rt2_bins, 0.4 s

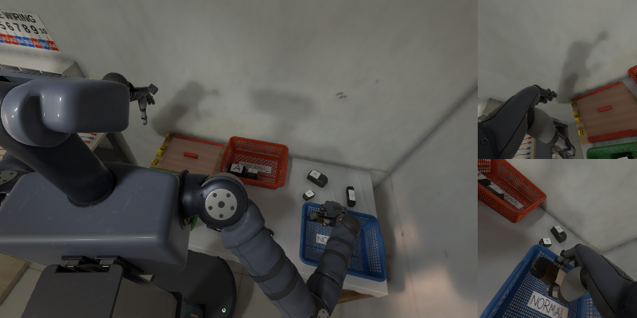R 203 -621 898, 0 0 -100, 97 -26 -1, 32, tips 16 21 124, 24 68 125, 6 67 126, -10 42 56, -22 42 51. L 541 93 1167, 0 0 -100, -100 0 0, 96, tips 15 12 123, 21 -106 124, 4 -106 125, -13 -107 122, -28 -104 102. Base. Camera -150 -250 1780, 60 -2 -80, -1 -100 2

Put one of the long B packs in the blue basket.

0 125 121 64 128 128 129 209 128 128 128 128 128 128 128 128 128 128 128 128 128 128 128 128 128 128 128 128 128 0 128 128 128 128 128 128 128 128 128 128 128 128 128 128 128 128 128 128
